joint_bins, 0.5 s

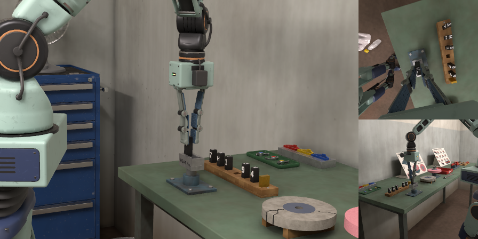R joints -17 39 38 104 -32 49 -45, 376 346 979, 0 -1 -100, 91 42 0, 15. Torso joints 433. Base. Camera 257 -1061 1287, 6 98 -19, 100 -6 3

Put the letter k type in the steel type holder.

125 132 125 128 125 124 131 0 128 128 128 128
